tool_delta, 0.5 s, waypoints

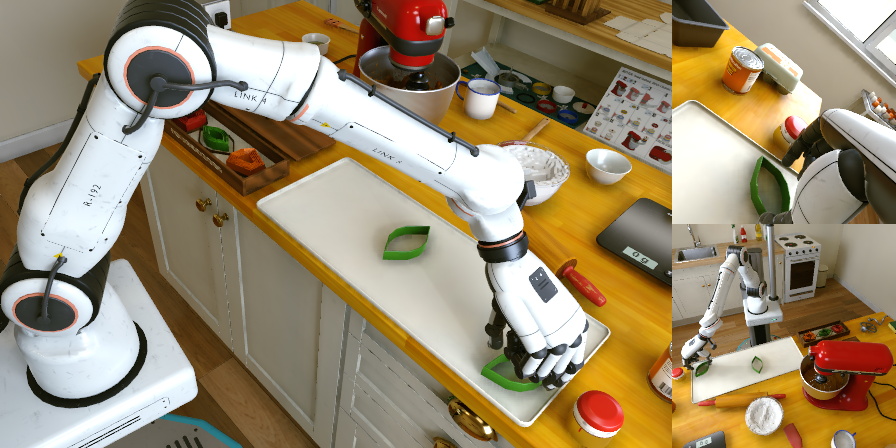R 319 690 488, -1 100 -1, 69 0 -72, 46, tips 21 20 177, 21 113 178, 9 62 106, -14 57 93, -30 56 84. Base. Camera 1649, 4 67 74, 100 -6 0

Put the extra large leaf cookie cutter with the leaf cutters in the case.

R500499517500500500501t500500500i500501500m500500500r500500500l500501500 B500500500
